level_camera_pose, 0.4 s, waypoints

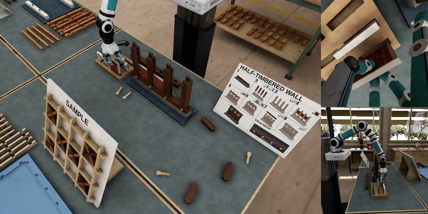R -296 897 1002, 0 100 -1, -69 -1 -73, 9, tips 0 -13 146, 97 -31 142, 7 10 146, -7 10 146, -97 -31 142. Base. Camera 1007, -1 81 59, 100 1 0
R426724500500600499431499427009t500500500i500500500m500500500r500500500l500500500 B500500500

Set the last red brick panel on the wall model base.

R430702492500600500431500427000t500511494i503499498m496492495r503492496l503501502
